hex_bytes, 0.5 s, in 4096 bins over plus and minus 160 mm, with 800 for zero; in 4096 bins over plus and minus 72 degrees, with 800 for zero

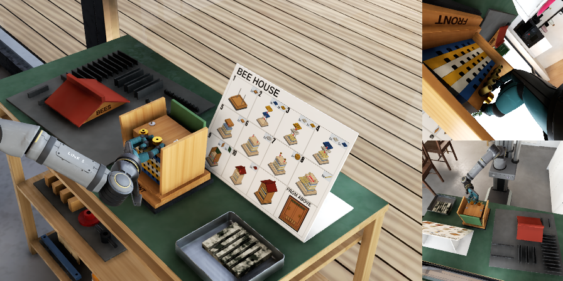R -134 968 1268, 76 4 65, -65 0 76, 20, tips 12 17 104, 13 62 105, 6 37 57. Base. Camera 1131, 0 60 80, 100 -1 0

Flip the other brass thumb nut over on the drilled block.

7DE8966788008147FEBBD8008008008008008007F380B825800800800
